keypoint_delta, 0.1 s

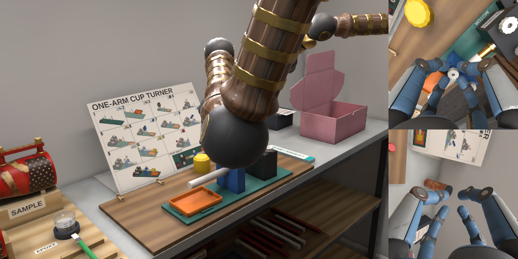R 193 224 1224, -66 57 48, 2 -63 78, 34, tips 0 -27 179, 26 0 178, 0 27 179, -26 0 178. L 61 388 938, 0 100 0, 80 0 60, 29, tips 0 24 179, 24 0 179, 0 -24 179, -24 0 179. Base. Camera 515, -2 32 95, 100 5 0

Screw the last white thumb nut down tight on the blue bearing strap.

R500500500500497504500503497t500500500i500500500m500500500r500500500 L500501501499499492501499506t500499499i498500499m500502499r503500500 B500500500
